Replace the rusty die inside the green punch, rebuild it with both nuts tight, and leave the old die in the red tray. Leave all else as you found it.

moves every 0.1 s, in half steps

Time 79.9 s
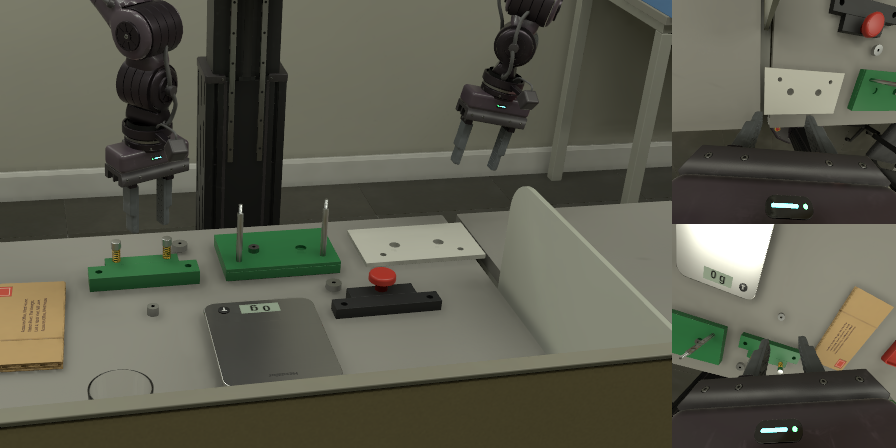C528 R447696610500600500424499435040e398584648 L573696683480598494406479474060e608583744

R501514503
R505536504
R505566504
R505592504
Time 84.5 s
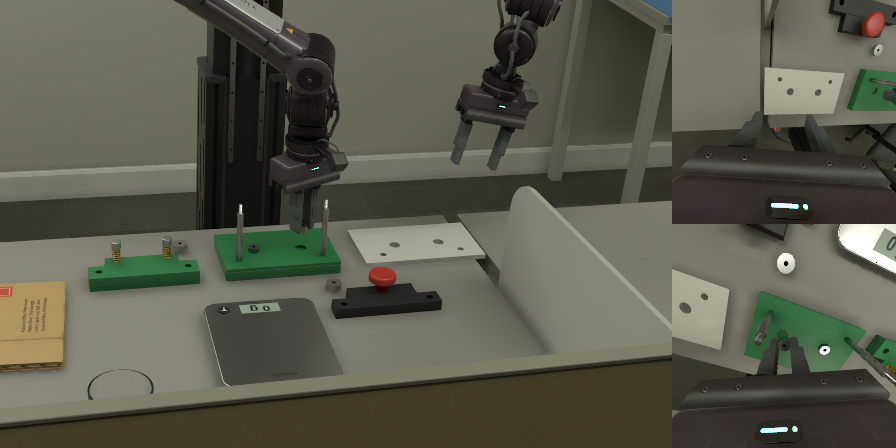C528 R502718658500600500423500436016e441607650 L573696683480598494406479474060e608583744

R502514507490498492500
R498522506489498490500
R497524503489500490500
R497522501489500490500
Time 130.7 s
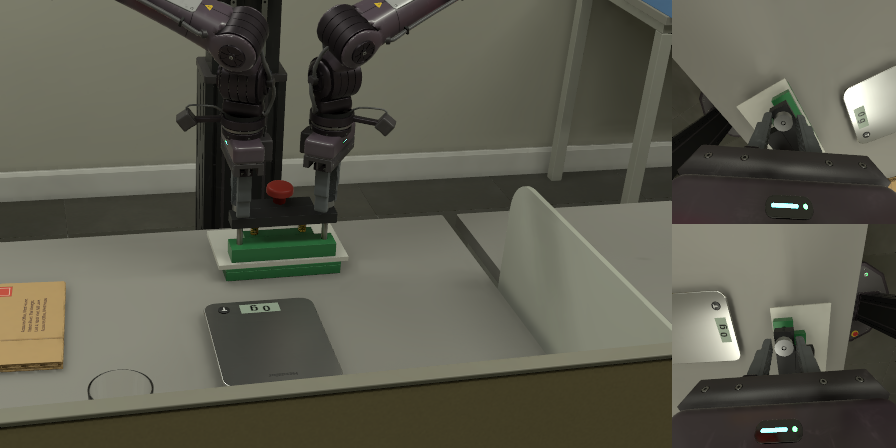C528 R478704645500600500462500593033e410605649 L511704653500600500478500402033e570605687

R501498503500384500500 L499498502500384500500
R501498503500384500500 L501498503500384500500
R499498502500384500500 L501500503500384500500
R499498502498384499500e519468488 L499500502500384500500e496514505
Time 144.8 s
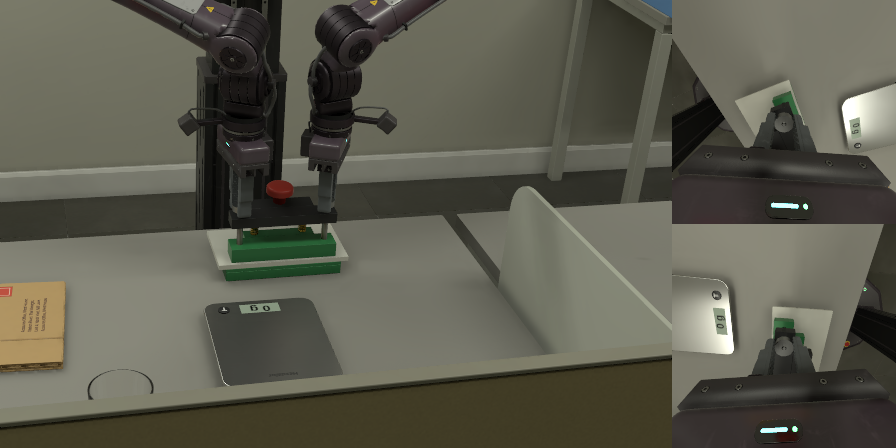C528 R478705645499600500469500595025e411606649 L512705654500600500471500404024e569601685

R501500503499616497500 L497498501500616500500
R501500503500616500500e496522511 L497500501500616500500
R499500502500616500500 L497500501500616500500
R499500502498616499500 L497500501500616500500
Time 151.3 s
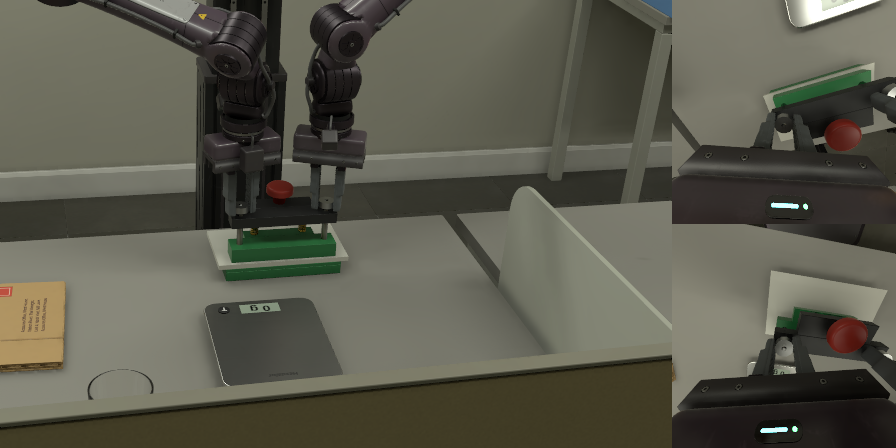C528 R478705645500600500588500548024e408614653 L512705653500600500401500513024e562588679

hold
hold
R500500500500542500500 L499498504500538500500e503508503
R500500500500574500500 L499498504502570501500e503508503
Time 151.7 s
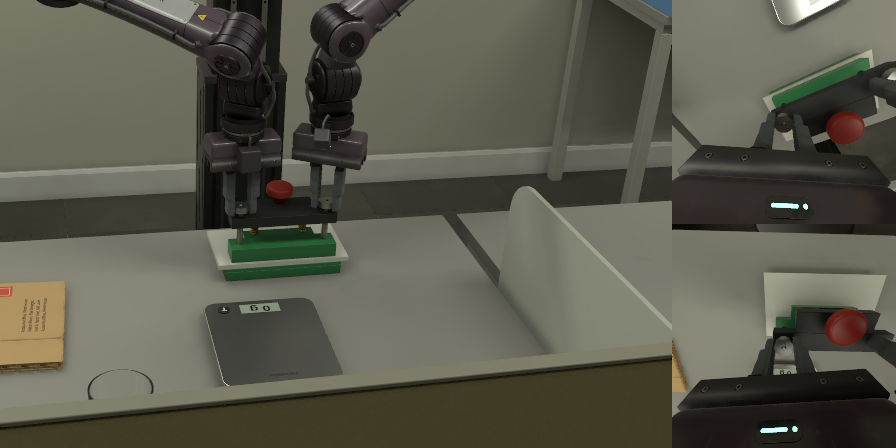C528 R478705644500600500596500529025e408614654 L512705654500600500405500531024e563589679

R499500502498556499500 L499498502500552500500
L497498501500522500500
R499500504500506500500
hold
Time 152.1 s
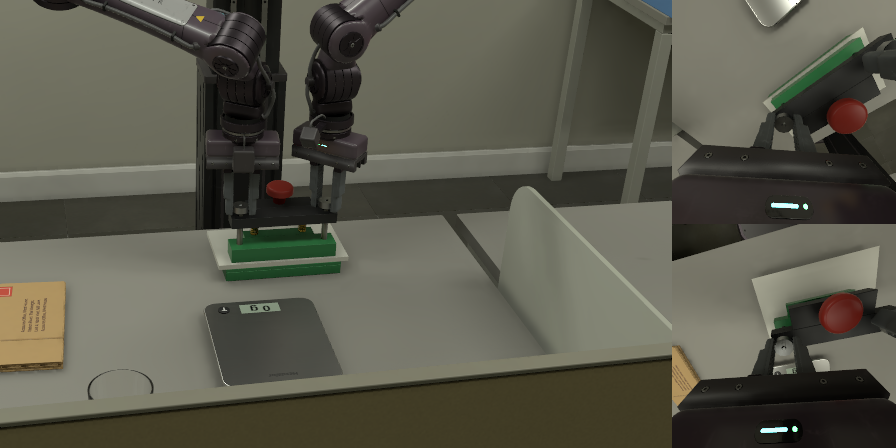C528 R478705645500600500599500513025e408615655 L511705653500600500411500545024e563589679

R499500502500502500519 L499498502499504502520
hold
hold
L499498502500502500500
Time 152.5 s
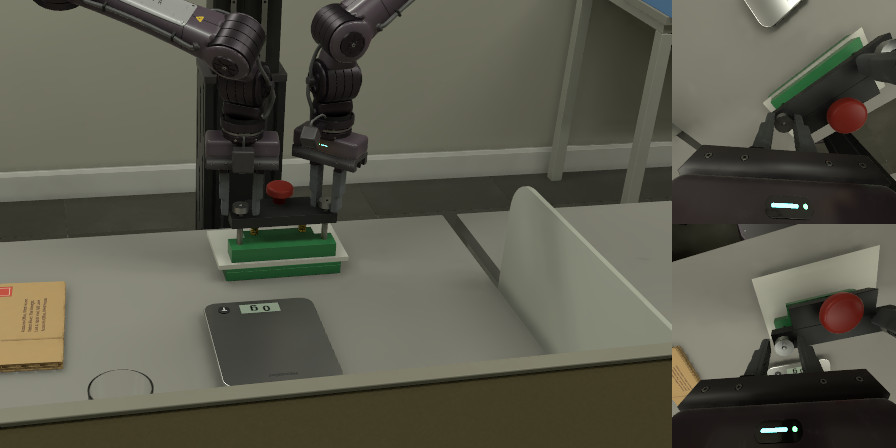C528 R478706644500600500599500513044e408616655 L511705653500600500411500546033e563589679

hold
R501498503500500500500
R501494504500498500500 L501496503500498500500
R501482503500486500500 L501482503500488500500
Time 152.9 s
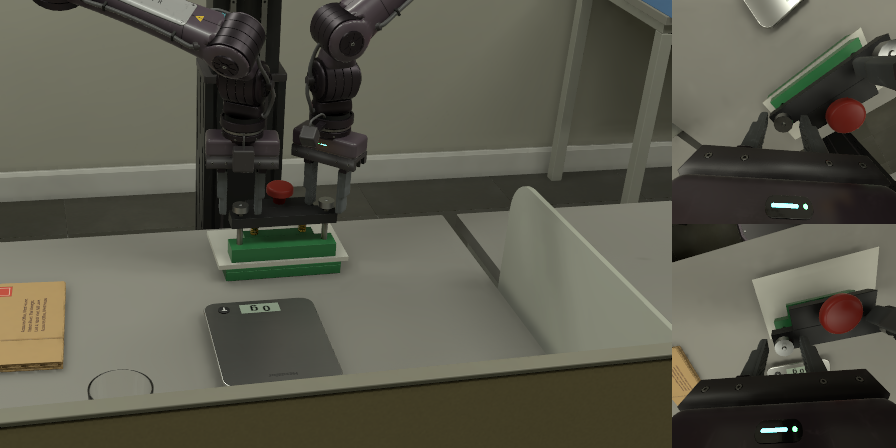C528 R478705645500600500599500515044e408615655 L511705653500600500410500544044e563588679

R499462502500470500500e500468481 L501464503500472500500
R495432502500448500500e498426463 L506434508500448500500
R483408505500432500500e491394459 L511410517500432500500
R450408515499436502500e462384474 L538410538500436500500
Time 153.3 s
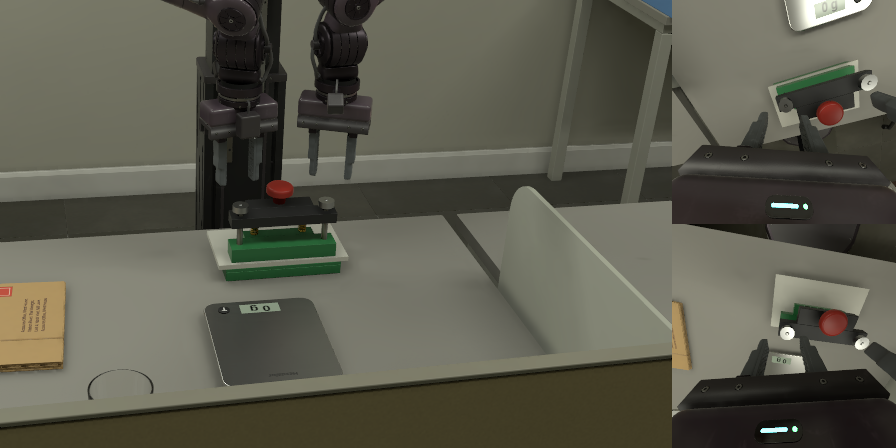C528 R475689645500600499585500553044e406601649 L513689656499600500400500505044e570584682

R421422526499448502500e436386495 L557424562500448500500
R429446526500466500500e442414508 L552446558501466498500
R451468519502482501500e460456512 L534468542501482498500
R475488506502492501500 L517486519500492500500
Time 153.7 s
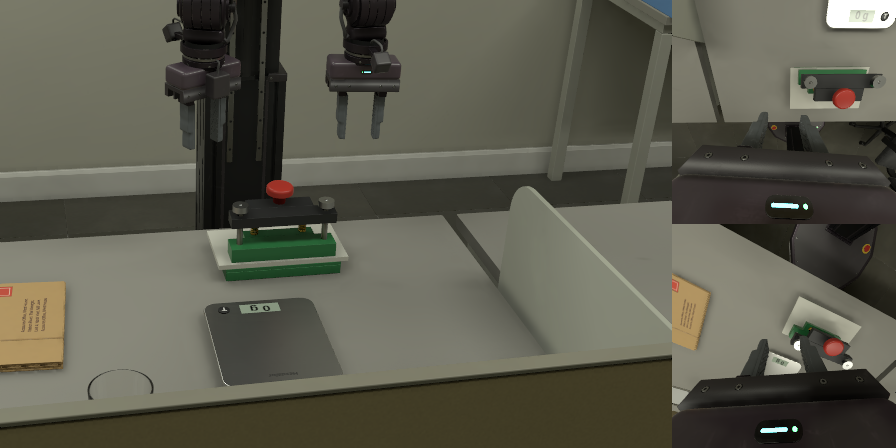C528 R461679650500600500570500571044e394583650 L523678666500600499402500482044e584578692

R492498499 L507498505
hold
hold
hold
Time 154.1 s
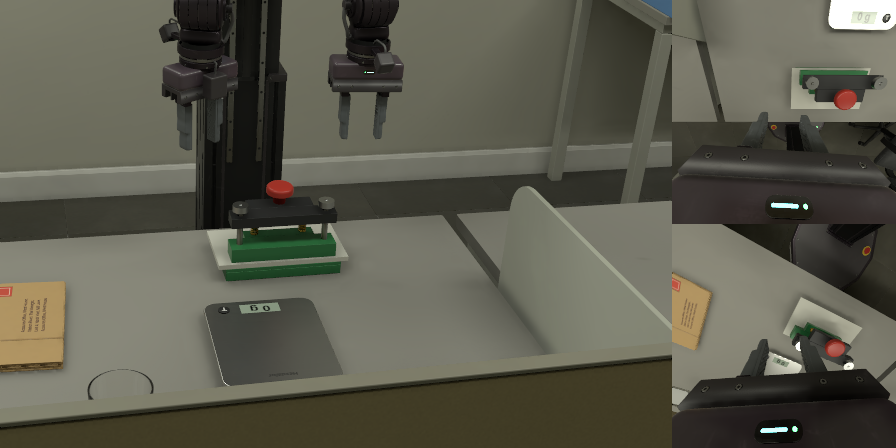C528 R461679649500600500570500571044e393582650 L524679666500600500402500482044e585577692

hold
hold
R501498503 L499500504
hold
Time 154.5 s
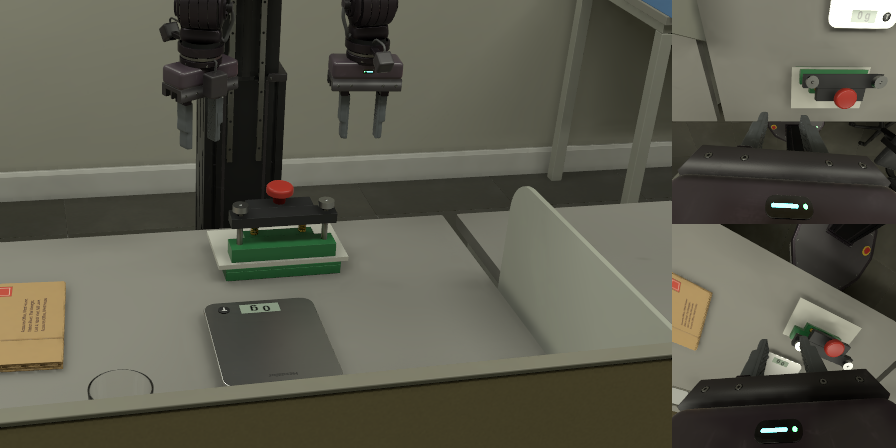C528 R461679649500600500570500571044e393582650 L523679666500600499402500482044e585577692

hold
L501498503
hold
hold
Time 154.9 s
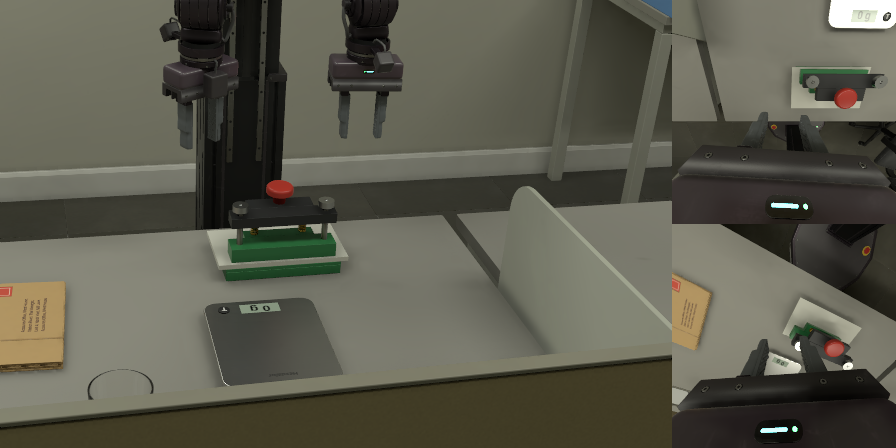C528 R461679649500600500570500571044e393582650 L523679666500600499402500482044e585577692

hold
hold
hold
hold
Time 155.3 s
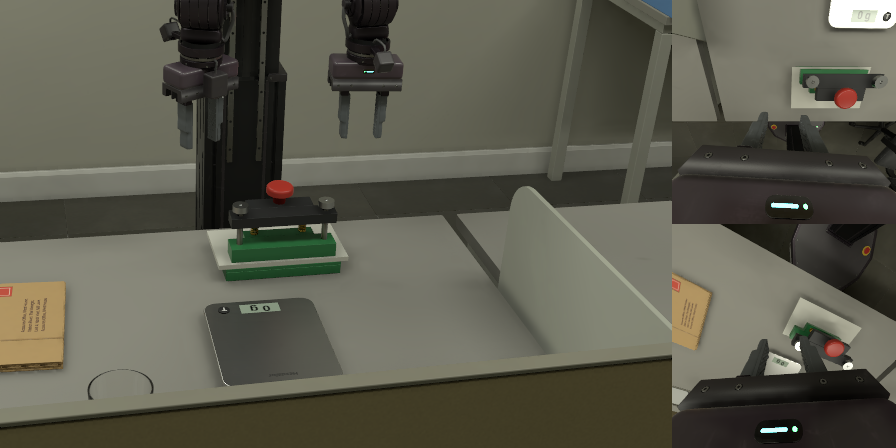C528 R461679649500600500570500571044e393582650 L523679666500600499402500482044e585577692

done
